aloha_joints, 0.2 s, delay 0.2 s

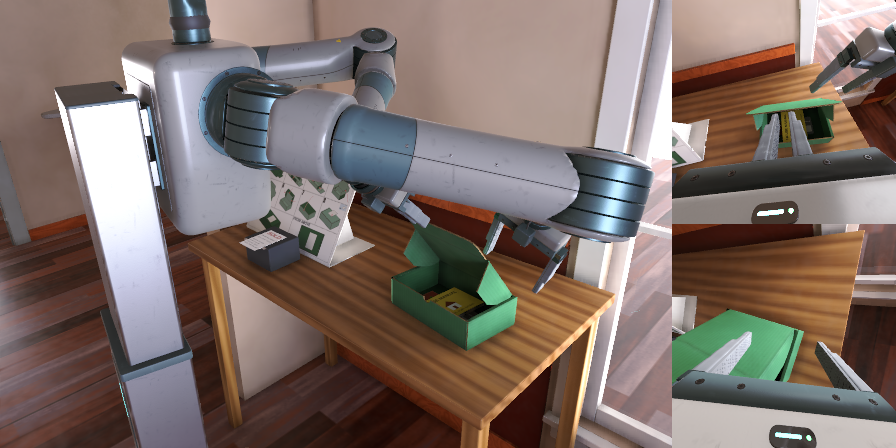R joints 78 54 -99 103 89 -48 34, 615 -234 166, 17 43 -89, 23 -89 -39, 119. L joints 96 -14 -115 124 54 -106 148, 461 -99 270, 73 8 -67, 11 -99 0, 18. Torso joints 828. Base. Camera -199 -924 729, 44 80 -41, 86 -50 -4
[1.674, -0.249, -1.999, 2.166, 0.942, -1.850, 2.577, 0.14, 1.362, 0.947, -1.729, 1.793, 1.558, -0.834, 0.595, 0.93, 0.828, 0.000, 0.000, 0.000]

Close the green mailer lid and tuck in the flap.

[1.671, -0.272, -1.999, 2.141, 0.936, -1.851, 2.567, 0.14, 1.280, 0.678, -1.635, 1.485, 1.858, -0.957, 0.221, 0.93, 0.828, 0.000, 0.000, 0.000]
